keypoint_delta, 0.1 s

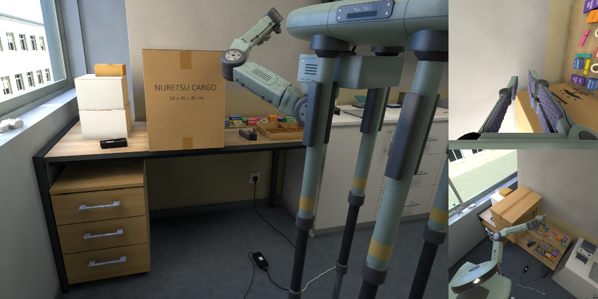R 172 -63 1600, -17 34 93, 6 94 -33, 20. Base. Camera 1194, 1 33 94, 100 -2 0

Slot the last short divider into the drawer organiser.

R499500500 B507521501
